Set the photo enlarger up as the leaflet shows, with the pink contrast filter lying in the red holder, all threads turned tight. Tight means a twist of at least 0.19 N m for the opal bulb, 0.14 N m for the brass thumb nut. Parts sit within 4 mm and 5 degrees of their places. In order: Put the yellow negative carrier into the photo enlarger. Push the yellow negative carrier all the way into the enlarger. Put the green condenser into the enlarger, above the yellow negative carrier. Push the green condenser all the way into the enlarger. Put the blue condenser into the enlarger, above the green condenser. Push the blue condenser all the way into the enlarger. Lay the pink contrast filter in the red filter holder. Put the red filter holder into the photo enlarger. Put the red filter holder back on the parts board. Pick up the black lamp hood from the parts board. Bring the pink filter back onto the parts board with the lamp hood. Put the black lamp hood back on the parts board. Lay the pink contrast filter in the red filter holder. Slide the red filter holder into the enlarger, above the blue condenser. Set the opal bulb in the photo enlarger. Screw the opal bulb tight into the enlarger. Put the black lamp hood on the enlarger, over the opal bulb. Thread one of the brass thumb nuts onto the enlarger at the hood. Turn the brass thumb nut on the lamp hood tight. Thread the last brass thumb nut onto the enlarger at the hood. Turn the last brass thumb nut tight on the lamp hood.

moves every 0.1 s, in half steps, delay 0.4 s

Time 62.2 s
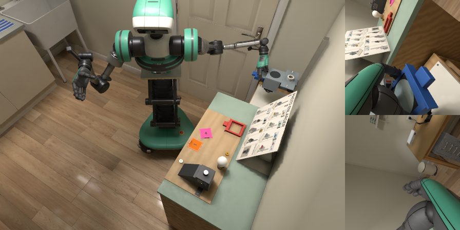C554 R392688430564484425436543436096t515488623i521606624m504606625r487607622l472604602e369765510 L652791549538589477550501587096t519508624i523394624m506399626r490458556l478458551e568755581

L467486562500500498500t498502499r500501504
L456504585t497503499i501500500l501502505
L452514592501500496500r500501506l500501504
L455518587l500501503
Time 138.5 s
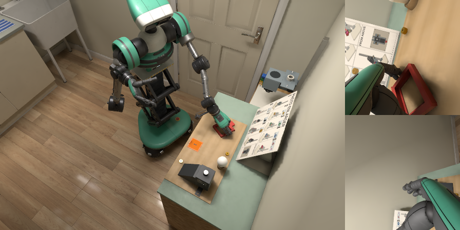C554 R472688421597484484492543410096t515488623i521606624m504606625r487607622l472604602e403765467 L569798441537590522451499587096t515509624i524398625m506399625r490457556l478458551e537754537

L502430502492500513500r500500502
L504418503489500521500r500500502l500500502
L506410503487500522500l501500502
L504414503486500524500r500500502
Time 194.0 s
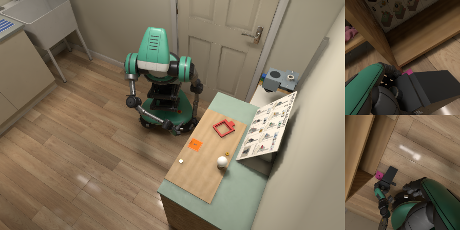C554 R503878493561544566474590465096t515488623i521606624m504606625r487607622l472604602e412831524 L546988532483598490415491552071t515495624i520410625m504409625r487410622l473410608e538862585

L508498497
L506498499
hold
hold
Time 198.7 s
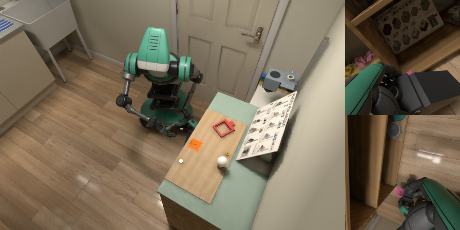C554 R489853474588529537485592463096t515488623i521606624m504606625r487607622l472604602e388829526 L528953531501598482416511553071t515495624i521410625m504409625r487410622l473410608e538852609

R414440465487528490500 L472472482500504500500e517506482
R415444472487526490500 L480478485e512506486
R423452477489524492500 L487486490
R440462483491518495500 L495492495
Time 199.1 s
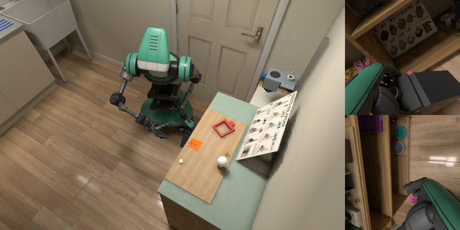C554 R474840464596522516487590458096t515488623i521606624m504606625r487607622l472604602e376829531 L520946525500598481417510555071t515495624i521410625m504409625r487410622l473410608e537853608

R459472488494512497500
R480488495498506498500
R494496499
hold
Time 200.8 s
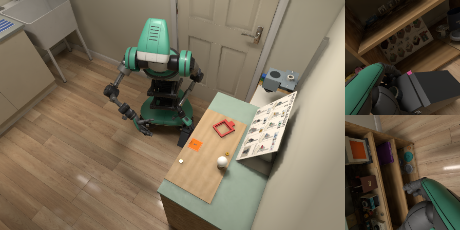C554 R453813456599515493483585451096t515488623i521606624m504606625r487607622l472604602e370814541 L516929522500598481418511556071t515495624i521410625m504409625r487410622l473410608e539842606

R500458502e514448514 L500456502e498454502
R500458502e514448512 L500456502e497454504
R500460502e514448512 L500458502t502456491e496456501
R500460500e514448512 L500458500e496456501
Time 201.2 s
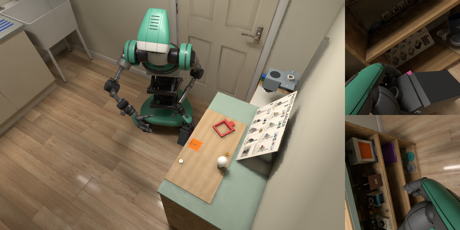C554 R454803456599515493483585451096t515488623i521606624m504606625r487607622l472604602e374803544 L516919521500598481418511556071t515496624i521410625m504409625r487410622l473410608e539832606

R500458500e517448510 L500454502e498456502
R500458500e517448510 L500454500e498454502
R500458502e514446512 L502456502e498454502
R500458502e515446510 L500456500e502454498
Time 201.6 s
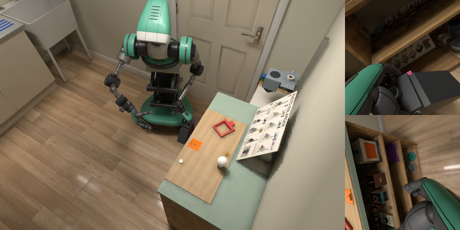C554 R453794456599515493483585451096t515488623i521606624m504606625r487607622l472604602e377792546 L516911522500598480418511555071t515495624i521410625m504409625r487410622l473410608e538823606

R500456500e515448508 L500456502e505454497
R500456500e517448508 L502454500e507454497
R500460500e515448508 L500456502e502454498
R500458500e515448508 L500454500500500500500e500454500
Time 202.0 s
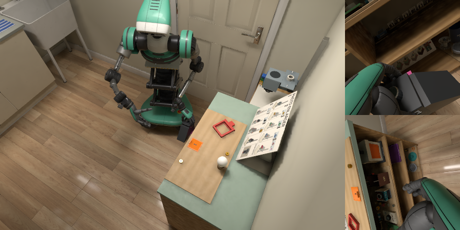C554 R454786456599515493483585451096t515488623i521606624m504606625r487607622l472604602e379784548 L516903522500598480418511555071t515495624i521410625m504409625r487410622l473410608e538816606

R498458500502500500500e515450508 L500456502e498456502
R498458502e515450506 L500454502e499456504
R500460500e515452508 L500456502e497456504
R500460500e515452508 L500458502e498456502
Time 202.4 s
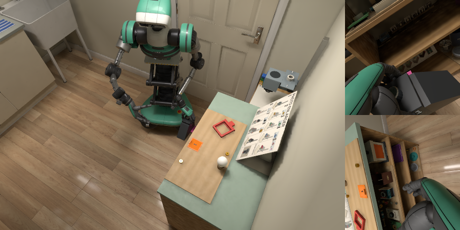C554 R454777456599515493483585451096t515488623i521606624m504606625r487607622l472604602e383773550 L516894522500598480418511555071t515495624i521410625m504409625r487410622l473410608e538807606

R500458500e515452506 L502458502e498456502
R502460502e515452506 L500456502500500500500e498456502
R500460500e515452506 L500456502e498456502
R500460500e515452506 L500456502e498456502
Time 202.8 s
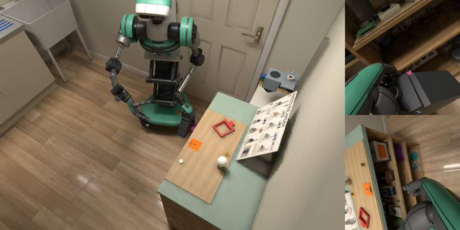C554 R453768456599515493483586451096t515488623i521606624m504606625r487607622l472604602e387760552 L516884522500598480418511556071t515495624i521410625m504409625r487410622l473410608e538796606

R500460500e515452506 L500458500e498456502
R500466500502500500500e515454506 L500462502e496456499
R500472500e517460507 L502470502500500500500e496460497
R500482500e515474506 L500478502e496470497
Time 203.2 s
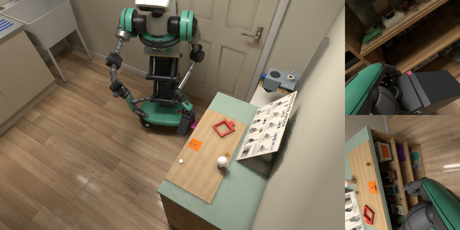C554 R453760456599515493483586451096t515488623i521606624m504606625r487607622l472604602e390750553 L516876522500598481418511555071t515495624i521410625m504409625r487410622l473410608e537787606

Re510490503 L500486502e498484500
hold
L500496500500500500500
hold
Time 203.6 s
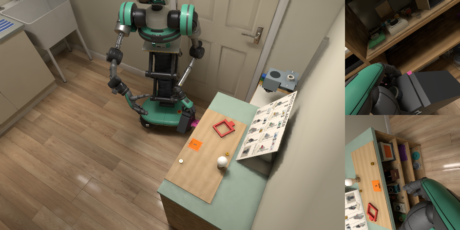C554 R454754456599515493483586452096t515488623i521606624m504606625r487607622l472604602e392743554 L516870523500598481418511556071t515495624i521410625m504409625r487410622l473410608e536781606

hold
hold
R492494513498500498500 L498492498500502502500
R480494525 L499486496500504502500
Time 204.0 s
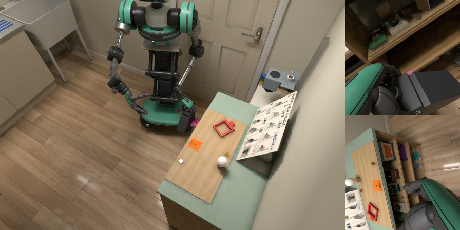C554 R454753456599515493483586452096t515488623i521606624m504606625r487607622l472604602e394742554 L516869523500598482418511556071t515495624i521410625m504409625r487410622l473410608e536779606

R465492548495498495500 L495478493498506500500
R452488564491496493500 L493472491498508500500
R442488579489496490500 L492464487498512500500
R439486584489496490500 L492458483500514500500
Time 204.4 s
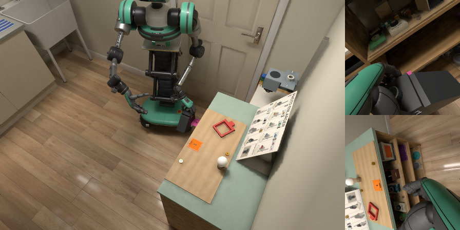C554 R452753458599515493484586452096t515488623i521606624m504606625r487607622l472604602e392744556 L516868522499598482418510557071t515495624i521410625m504409625r487410622l473410608e537779606

R437488586489494490500 L489450480500518500500
R437486586490494488500 L487444478498520502500
R437488586490494488500 L483440475498520502500
R437488586489494490500 L484436473498522500500
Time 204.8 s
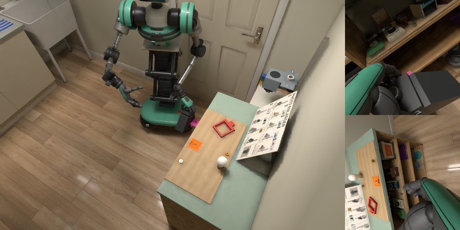C554 R441751473599509494489583446096t515488623i521606624m504606625r487607622l472604602e380754569 L514861520498598482423510563071t515495624i521410625m504409625r487410622l473410608e540778607

R437488586489494490500 L484436473500522500500
R437486586489494490500 L486436474500522502500e533490484
R437486586490494488500 L486436474498522502500e533488480
R437486586490494488500 L486436474498522500500
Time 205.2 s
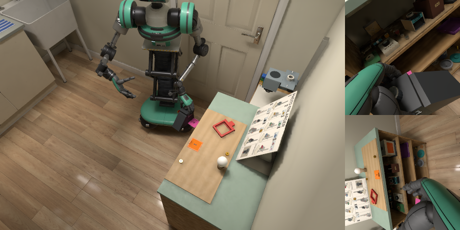C554 R428748490600502497497580440096t515488623i521606624m504606625r487607622l472604602e370759586 L511850515496598482433510573071t515495624i521410625m504409625r487410622l473410608e545776607

R437488586489494490500 L486436474500522500500
R437488586489494490500 L486436472500522502500
R437488586490494488500 L486436472498522502500
R437488586490494488500e514510569 L486436472498520502500
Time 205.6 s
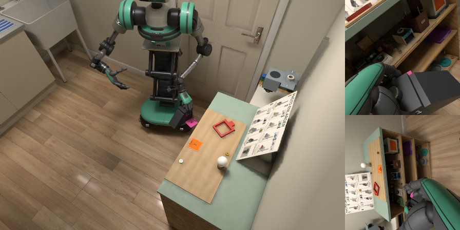C554 R416746508600494500504575434096t515488623i521606624m504606625r487607622l472604602e364761605 L508837509493598483445510583071t515495624i521410625m504409625r487410622l473410608e551774603

R440490580489494490500 L486434472500518500500
R445490573489494490500 L486430470500518500500
R458492557491496493500 L488428470500516500500e516490462
R470494538495496495500 L488426470498514502500e514490460
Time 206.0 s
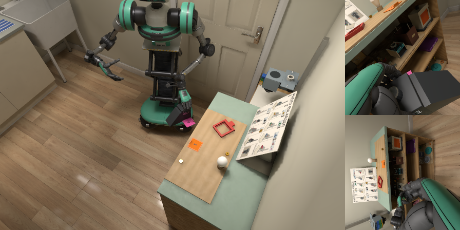C554 R403743525599488503511570429096t515488623i521606624m504606625r487607622l472604602e364762621 L505825504490598484458510590071t515495624i521410625m504409625r487410622l473410608e556772599

R485496518 L488424468498510502500e506492458
L489424466500510502500
L489420464500508500500
L489420466500508500500
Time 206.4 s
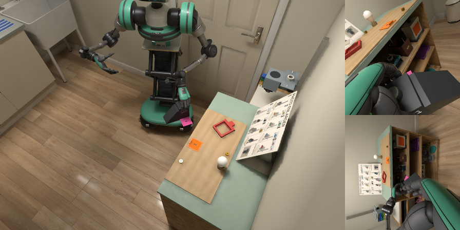C554 R395742538599484506515565426096t515488623i521606624m504606625r487607622l472604602e367763629 L502811498488598486469510595071t515495624i521410625m504409625r487410622l473410608e559770591

L489418466498508502500
L491420466498508502500
L491420466500506500500t503457492i500523499
L491420466500506500500
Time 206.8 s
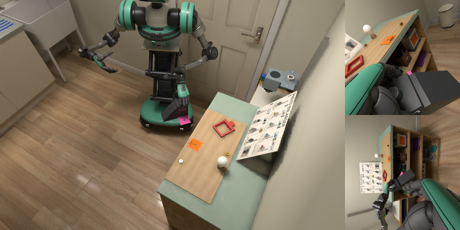C554 R394741538598484507516565426096t515488623i521606624m504606625r487607622l472604602e367763629 L500797492488598487474510596071t515495624i521410625m504409625r487410622l473410608e558769584

L494424469
L504432474e494480455
L513442482
L522448487498498502500
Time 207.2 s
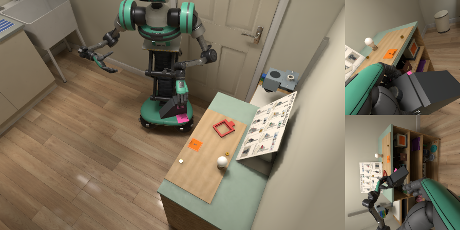C554 R394741538598484507516565426096t515488623i521606624m504606625r487607622l472604602e367763629 L498781485487598487479510597071t515495624i521410625m504410625r487410622l473410608e555768574

L531458492498494502500
L541466498500488500500
L552478503500486500500
L559486510500482500500
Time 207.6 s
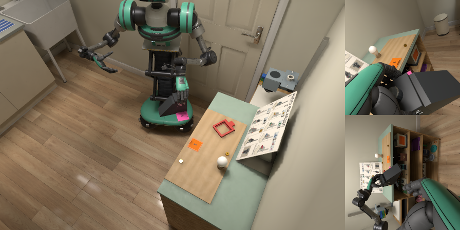C554 R394741538598484507516565426096t515488623i521606624m504606625r487607622l472604602e367763629 L499767479487598487480510597071t516495624i521410625m504410625r488410622l473410608e554764564

L567492514500480500500
L568492516500480502500t501456491r501505500
L568492516500480502500
L564494515500480500500
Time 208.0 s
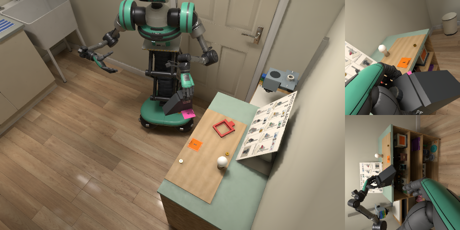C554 R394741538598484507516565426096t515488623i521606624m504606625r487607622l472604602e367763629 L508763479488598486472510596071t516495624i521410625m504410625r488410622l473410608e556762563

L557494512500482498500
L549494511500486500500
L539496510500488500500
L533496509500490500500
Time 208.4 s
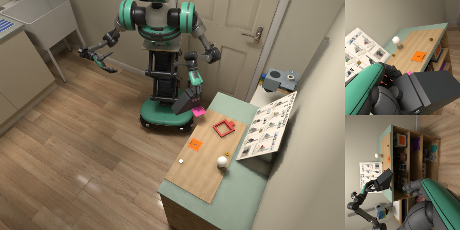C554 R394741538598484507516565426096t515488623i521606624m504606625r487607622l472604602e367763629 L523761483489598484457510590071t516495624i521410625m504409625r488410622l473410608e562762570

L523496505500492500500
L516496504
hold
hold
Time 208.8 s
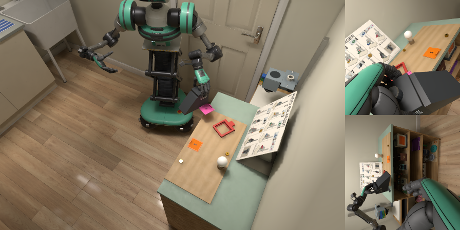C554 R394741538598484507516565426096t515488623i521606624m504606625r487607622l472604602e367763629 L532761485491598484449509586071t516495624i521410625m504409625r488410622l473410608e565761574

L500498500
hold
hold
B503499501
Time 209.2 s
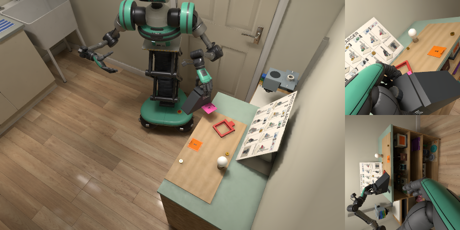C554 R394741538598484507516565426096t515488623i521606624m504606625r487607622l472604602e367763629 L534761485492598484448509585071t516495624i521410625m504409625r488410622l473410608e565761575

B508498503
B514496505
Lt500456491l501502501 B520495507
B525493509
B530492512
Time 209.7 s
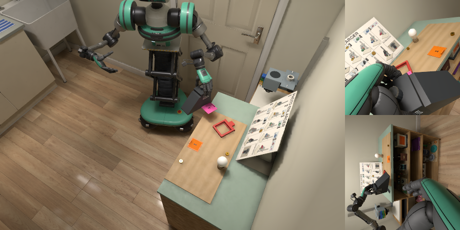C554 R394741537598484508516565426096t515488623i521606624m504606625r487607622l472604602e367763628 L534761485492598484447510584071t516495624i521410625m504410625r488410622l473410608e565761574

Lr500505500l500502501 B534490513
B539490515
B542489516
Ll500499500 B545488517
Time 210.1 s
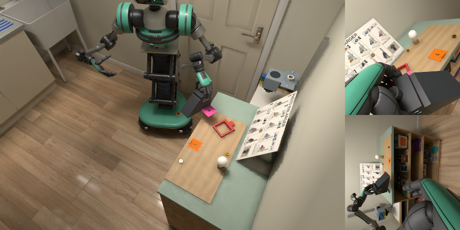C554 R392741526598484510518565426096t515488623i521606624m504606625r487607622l472604602e362763616 L533761477492598484445509583071t515495624i521410625m504409625r488409622l473409608e562761567

B546487517
B548487518
Lt502457491r500505500 B548487518
B549487518
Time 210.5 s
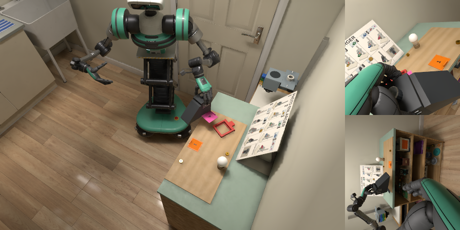C554 R389741506598484514522565427096t515488623i521606624m504606625r487607622l472604602e355763595 L532761464493598483442509581071t514495624i521410625m504409625r488409622l473408608e557761555

B548488518
B546488517
B543488516
Lt503457491l499501500 B540489515
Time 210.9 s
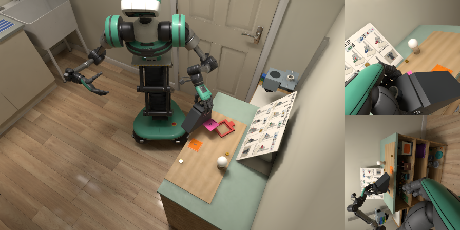C554 R386741484597484519525565428096t515488623i521606624m504606625r487607622l472604602e348763571 L532761448494598483438509578071t514495624i521410625m504409625r488409622l473407608e552761541

B537490514
B532491512
B528493511
B523494509
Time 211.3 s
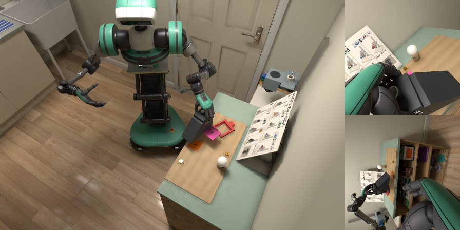C554 R385741465596484523528565430096t515488623i521606624m504606625r487607622l472604602e344763553 L532761436494598483434509575071t514495624i521410625m504409625r488409622l473407608e548761531

B517495507
B511497504
hold
hold
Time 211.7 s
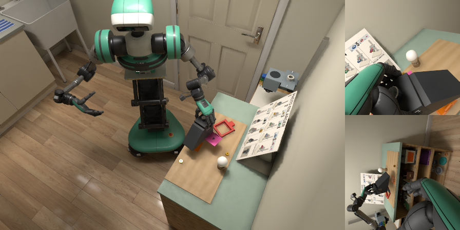C554 R384742450595484527531565431096t515488623i521606624m504606625r487607622l472604602e341763536 L533761426495598483432509573071t516495624i521410625m504409625r488409622l473408608e546761521

L501496504
hold
hold
hold
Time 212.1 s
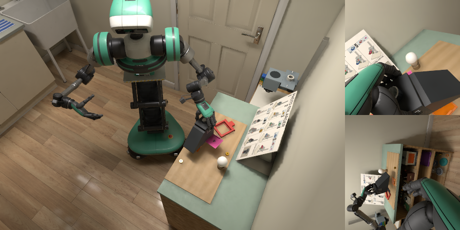C554 R384742445595484528532565431096t515488623i521606624m504606625r487607622l472604602e340763529 L533761423495598483431509572071t516495624i521410625m504409625r488409622l473408608e545761517

L498502498
L500506498502500502500
L499512494503500505500
L497518490505502505500
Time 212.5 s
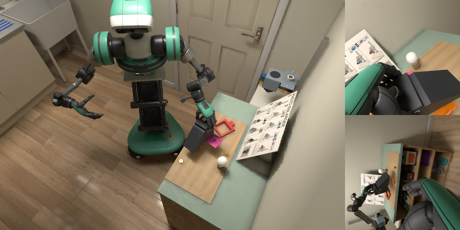C554 R385741446595484528531565431096t515488623i521606624m504606625r487607622l472604602e340763529 L533761423495598483431509572071t516495624i521410625m504409625r488409622l473408608e545761517

L496522487505502505500
L498524486507502507500
L502522484509502507500
L504518484509500509500t500457491l500501500
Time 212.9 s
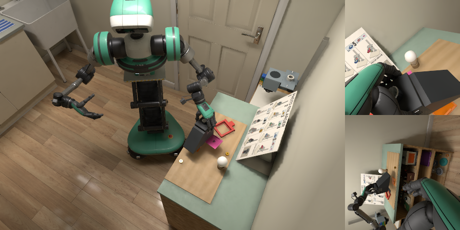C554 R385741446595484528531565431096t515488623i521606624m504606625r487607622l472604602e340763529 L533764422493599485431506572071t516495624i521410625m504409625r488409622l473408608e544762516

L508510485509500509500
L512504486510500512500
L514500486510500512500
L514500486510500512500
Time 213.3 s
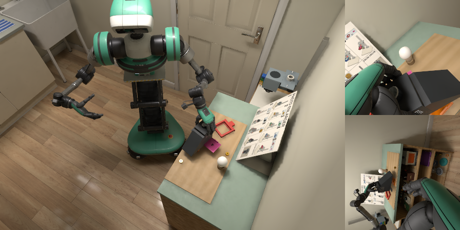C554 R385741446595484528531565431096t515488623i521606624m504606625r487607622l472604602e340763529 L533769419488599492432498573071t516495624i521410625m504409625r488410622l473408608e543762513

L514500488508500511500
L514500488508500511500
L514500488509500509500
L512500490509500509500
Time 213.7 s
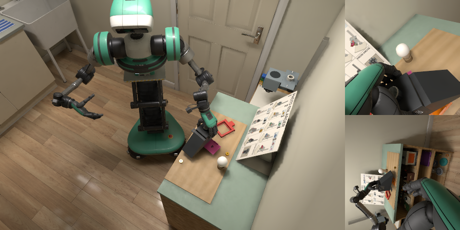C554 R385741446595484528531565431096t515488623i521606624m504606625r487607622l472604602e340763529 L535770416480598500433487573071t516495624i521410625m504409625r488410622l473409608e542760508

L509500491507500509500
L507500493507500507500
L507498495505500505500
L505498497
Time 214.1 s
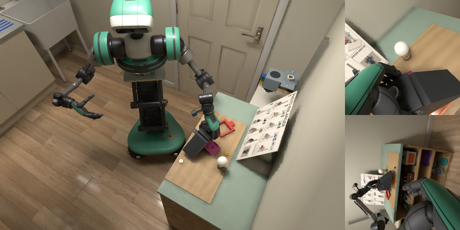C554 R385741446595484528531565431096t515488623i521606624m504606625r487607622l472604602e340763529 L537770414474596506434478572071t516495624i521410625m504409625r488410622l473409608e542759504

L502498498500500502500
hold
hold
hold
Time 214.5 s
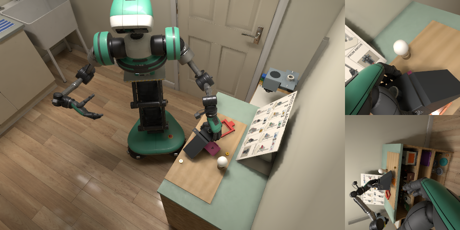C554 R385741446595484528531565431096t515488623i521606624m504606625r487607622l472604602e340763529 L538771413470595510435471570071t516495624i521410625m504409625r488410622l473409608e541757501

hold
L500498502
L500498502500500502500
L500498502
Lt499457491r501505500l499501500
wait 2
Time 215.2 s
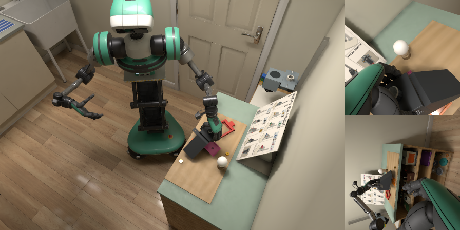C554 R385741446595484528531565431096t515488623i521606624m504606625r487607622l472604602e340763529 L538771413469595510435471570071t516495624i521410625m504409625r488410622l473409608e541757501

hold
L502498498502500502500
L505498497503500505500
L505498497505500505500
L502498500505500505500
L497498506503500505500
